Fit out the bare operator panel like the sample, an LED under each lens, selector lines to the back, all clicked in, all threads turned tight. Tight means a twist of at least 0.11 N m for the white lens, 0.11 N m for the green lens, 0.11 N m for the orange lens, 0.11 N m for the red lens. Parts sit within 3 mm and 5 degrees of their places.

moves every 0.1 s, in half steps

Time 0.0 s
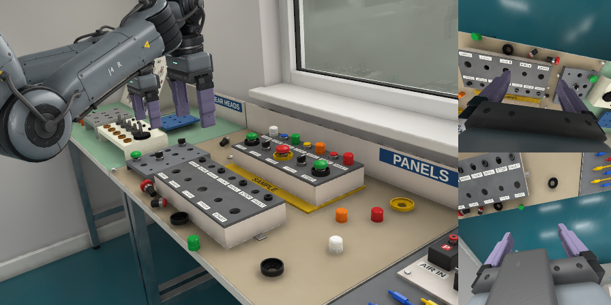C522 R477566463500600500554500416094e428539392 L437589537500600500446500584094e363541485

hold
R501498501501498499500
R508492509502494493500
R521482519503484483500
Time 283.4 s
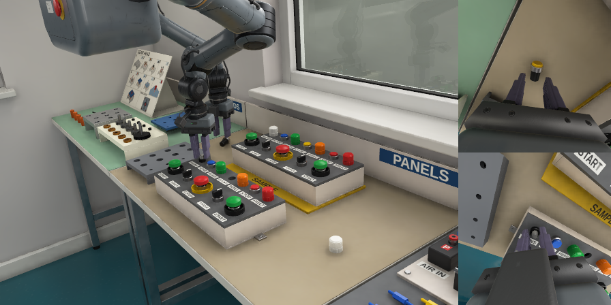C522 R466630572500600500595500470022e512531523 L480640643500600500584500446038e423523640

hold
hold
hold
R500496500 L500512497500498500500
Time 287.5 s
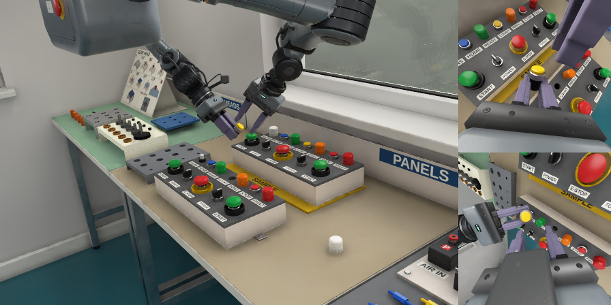C522 R501601549446579528570561463043e548523459 L495611558560574469460494408020e414528640

L508502442509516480500
L505502468505510487500
L500500492
hold
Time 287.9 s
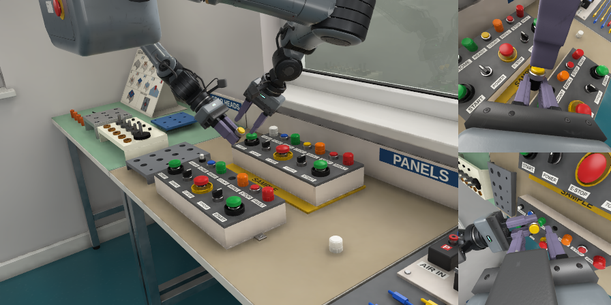C522 R501601549446579528570561463043e548523459 L495612552563571468455500411020e416533637

hold
hold
R494506503
R488514508 L500500500
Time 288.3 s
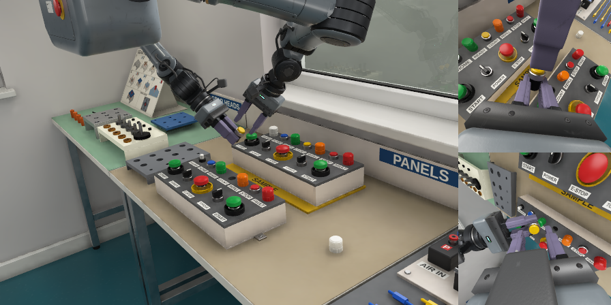C522 R500601549446579528570561463043e548523460 L495612552563571468455500411020e416533637

R486518508 L500500500
R489516505
R490514504
R490512504500500500460
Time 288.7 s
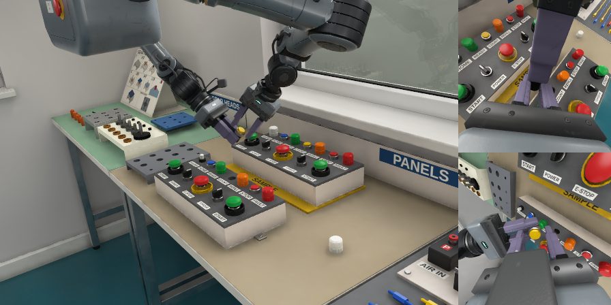C522 R498605551446579528570561463043e547525462 L495612552563571468455500411020e416533637

R493510504500500500460
R497508503500500500460
R499504501
R500502500500500500462
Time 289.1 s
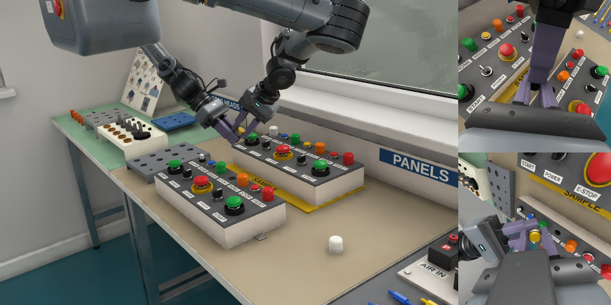C522 R497606551446579528570561463028e547527463 L495612552563571468455500411020e416533637

hold
R500500500
hold
hold
hold
L500500500500500500514
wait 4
